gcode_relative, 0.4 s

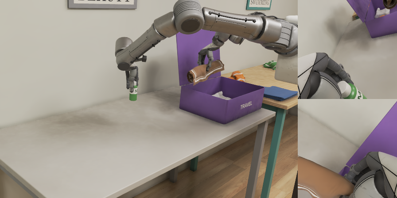R 533 45 277, -16 6 -99, 99 -2 -16, 13, tips 17 40 133, 26 68 135, 7 69 135, -11 70 131. L 619 500 221, -5 -4 -100, -61 79 0, 28, tips 15 -29 134, 25 -73 135, 7 -73 135, -11 -68 131. Base. Camera -479 1556 667, 65 -69 -31, -71 -70 7

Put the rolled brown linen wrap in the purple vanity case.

T1 G91 G1 X4.0 Y-58.3 Z0.5 A0.4 B0.4 C0.0 S0.3
T1 M100 (thumb) 0.0 0.0 -1.0
T2 G91 G1 X0.0 Y0.0 Z0.0 A0.0 B0.0 C0.0 S13.0
